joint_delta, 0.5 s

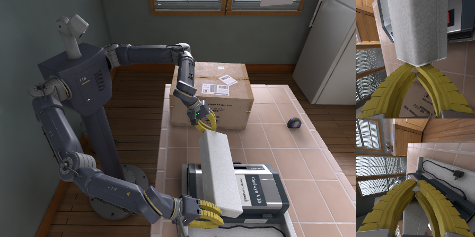R joints 79 28 -50 39 -107 57 -140, 959 -328 253, 76 44 -47, -41 -23 -88, 0. L joints 100 15 -95 80 -144 94 -25, 786 42 243, 60 7 -80, -72 -40 -57, 0. Camera 990 -657 981, -36 64 -68, 88 48 0

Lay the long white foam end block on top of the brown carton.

R517500493499497513505501 L516498504493513507487501
